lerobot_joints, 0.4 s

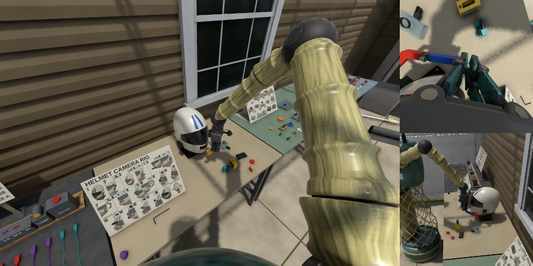R joints 122 22 14 97 -47 -33 -28, 771 -293 982, 1 -1 -100, -85 53 -1, 7. Torso joints 826. Base. Head -15 40. Camera 132 -22 1684, 74 -20 -64, -26 -97 0
{"j1.pos": 121.6, "j2.pos": 22.0, "j3.pos": 14.2, "j4.pos": 96.8, "j5.pos": -46.9, "j6.pos": -33.3, "j7.pos": -27.7, "grip.pos": 6, "t1.pos": 826.2, "forward.pos": 0.0, "left.pos": 0.0, "turn_left.pos": 0.0, "pan.pos": -14.8, "tilt.pos": 40.1}

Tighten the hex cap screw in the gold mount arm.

{"j1.pos": 123.3, "j2.pos": 12.9, "j3.pos": 5.7, "j4.pos": 97.9, "j5.pos": -27.6, "j6.pos": -27.1, "j7.pos": 9.9, "grip.pos": 0, "t1.pos": 826.3, "forward.pos": 0.0, "left.pos": 0.0, "turn_left.pos": 0.0, "pan.pos": -14.7, "tilt.pos": 40.1}
